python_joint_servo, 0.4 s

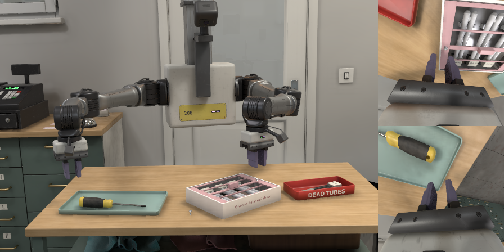R joints 91 46 -89 47 -91 91 -15, 647 -511 100, 0 0 -100, 27 -96 0, 23. L joints 87 9 -80 51 -98 95 62, 677 64 101, 0 0 -100, 34 -94 0, 22. Torso joints 253. Base. Camera 2002 -341 496, -97 14 -19, 15 99 -3
right.servo_j([1.583, 0.810, -1.551, 0.827, -1.583, 1.595, -0.257])
right.gripper.move(0.023)
left.servo_j([1.522, 0.148, -1.401, 0.887, -1.709, 1.664, 1.076])
left.gripper.move(0.022)
torso.move(0.253)
base.move(0.000, 0.000, 0.000)

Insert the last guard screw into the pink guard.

right.servo_j([1.583, 0.810, -1.551, 0.830, -1.583, 1.595, -0.256])
left.servo_j([1.521, 0.150, -1.401, 0.890, -1.709, 1.664, 1.077])
base.move(0.000, 0.000, 0.162)
